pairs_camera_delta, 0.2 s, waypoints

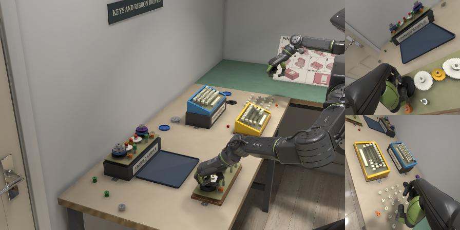R 565 -205 2151, -1 91 41, -99 6 -15, 13, tips 17 27 106, 17 67 108, 6 43 74, -10 40 66, -21 39 59. L 127 261 1430, -2 91 42, 98 11 -18, 6, tips 17 -32 107, 18 -60 108, 7 -45 62, -10 -43 56, -22 -41 51. Base. Camera 1687, 0 -91 -41

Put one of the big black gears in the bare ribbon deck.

R: position x=+3 y=+20 z=+11 rotation rx=+0.0 ry=-5.9 rz=-2.7 grip=+1 thumb thumb_x=+0 thumb_y=-1 thumb_z=+0 index index_x=+0 index_y=+1 index_z=+0 middle middle_x=+0 middle_y=+0 middle_z=+0 ring ring_x=+0 ring_y=+0 ring_z=+0 little little_x=+1 little_y=+0 little_z=+0 | L: position x=+0 y=-1 z=+0 grip=+6 thumb thumb_x=+0 thumb_y=+5 thumb_z=+1 index index_x=+0 index_y=-5 index_z=+0 middle middle_x=+0 middle_y=+0 middle_z=+1 ring ring_x=+0 ring_y=+1 ring_z=+0 little little_x=+0 little_y=+0 little_z=+0 | base forward=+0 left=+0 turn_left=+0.0
